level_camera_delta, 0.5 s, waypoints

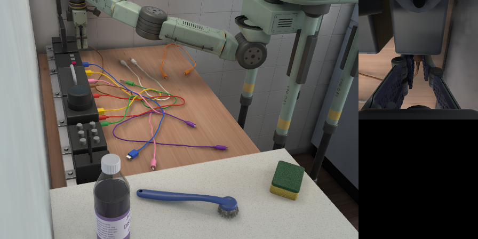R -355 656 1481, 1 100 -1, -34 1 94, 12. Base. Camera 714, 4 56 83, 100 -7 0

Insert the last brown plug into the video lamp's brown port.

R504498498500500500535 B500500501
